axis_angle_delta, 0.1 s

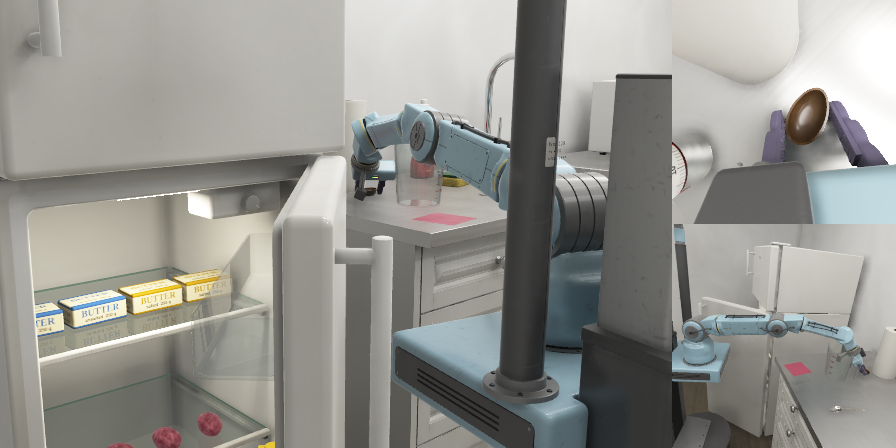R 897 -152 18, 61 -22 -76, -36 -93 -2, 44. Base. Camera -696 784 309, 86 -47 -20, -48 -88 0

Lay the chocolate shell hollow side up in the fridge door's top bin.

position: 0.0 0.0 0.0
base: 0.0 0.0 0.0
